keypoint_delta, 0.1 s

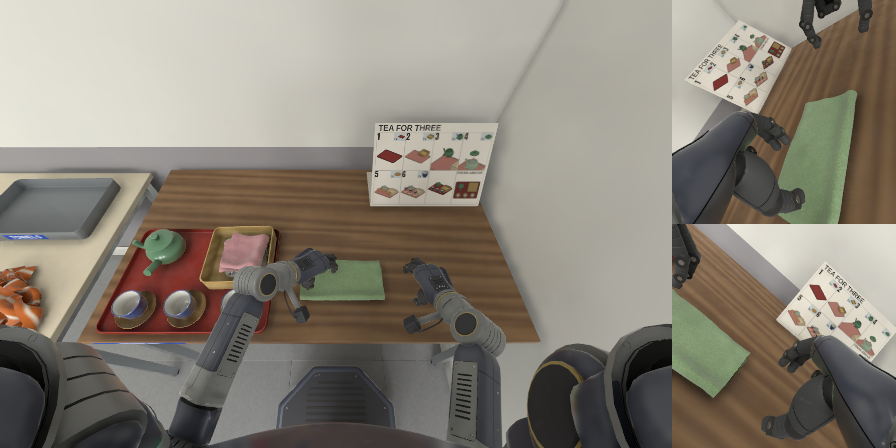R 207 647 260, -6 97 25, -14 -26 96, 65, tips 15 7 125, 24 87 126, 6 87 126, -10 40 66, -21 40 59. L -41 662 291, 11 98 16, -75 19 -64, 58, tips 14 -10 124, 24 -83 125, 7 -83 125, -10 -41 66, -21 -39 59. Base. Head 0 54. Camera 766, 0 81 58, 100 0 0

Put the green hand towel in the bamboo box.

R514491503502500490501502500t500499500i500501500m500501500r500500500l500500500 L509494509489499497508502488t500501500i500499500m500500500r500500500l499500500 B500500500
